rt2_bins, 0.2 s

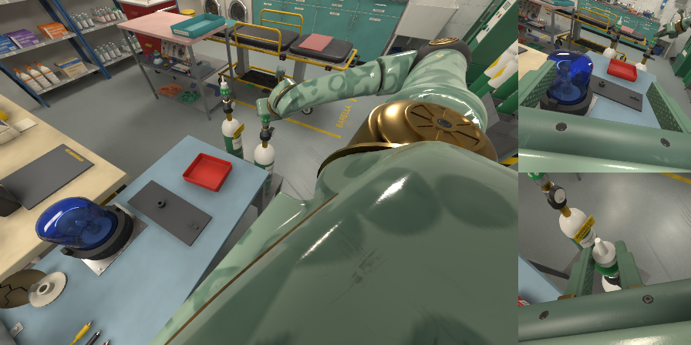R 414 -503 192, 62 -45 -64, -58 -81 0, 26. L 426 266 238, 41 -91 -7, -91 -42 4, 110. Base. Camera 89 -56 572, 36 -45 -82, -78 -63 0

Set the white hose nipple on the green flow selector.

0 128 129 126 128 128 128 212 128 128 128 128 128 128 0 128 128 128
